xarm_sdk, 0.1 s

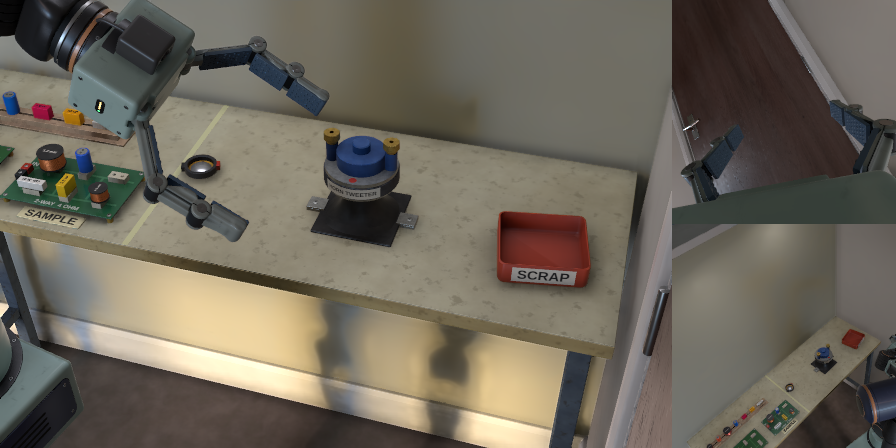R 199 -321 463, 14 -86 -48, 97 3 23, 138. Base. Camera -344 -677 944, 66 38 -64, 48 -88 -2
arm.set_servo_cartesian([199.3, -320.8, 462.8, 154.4, 57.7, 69.9])
arm.set_gripper_position(850)
base.move(0.0, 0.0, 0.0)

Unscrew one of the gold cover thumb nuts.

arm.set_servo_cartesian([199.4, -321.2, 462.6, 154.5, 57.6, 69.9])
base.move(14.1, -31.6, 1.9)
